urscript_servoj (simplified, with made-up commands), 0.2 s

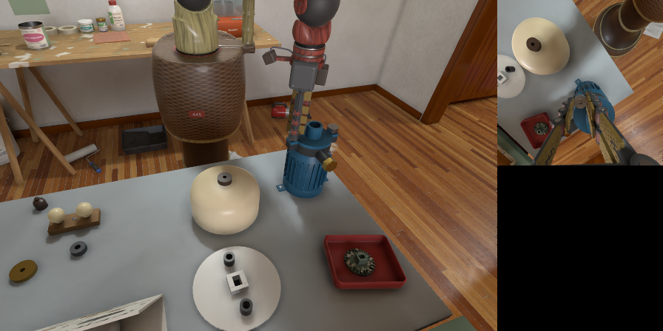R joints -29 19 30 84 0 46 -43, 557 292 202, 0 0 -100, -95 31 0, 25. Torso joints 261. Base. Camera 1147 142 583, -76 5 -64, 4 100 3
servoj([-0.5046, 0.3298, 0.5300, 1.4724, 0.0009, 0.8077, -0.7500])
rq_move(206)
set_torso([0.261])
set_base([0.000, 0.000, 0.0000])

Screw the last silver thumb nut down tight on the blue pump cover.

servoj([-0.5041, 0.3282, 0.5317, 1.4752, 0.0080, 0.8025, -0.2155])
rq_move(213)
set_base([0.000, 0.000, 0.0001])
